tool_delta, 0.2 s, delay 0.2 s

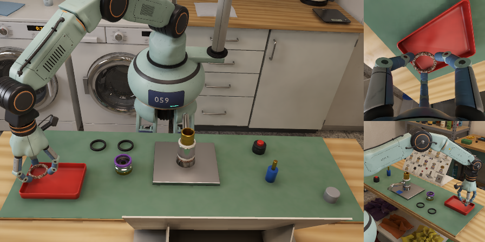R -364 694 639, 0 100 2, 53 1 -85, 48, tips 0 -32 146, 28 16 146, -28 16 147. Base. Camera 764, 3 62 79, 100 -5 0

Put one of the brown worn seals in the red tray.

R500500505499499501485t500505498i494497498m507496497 B500500500
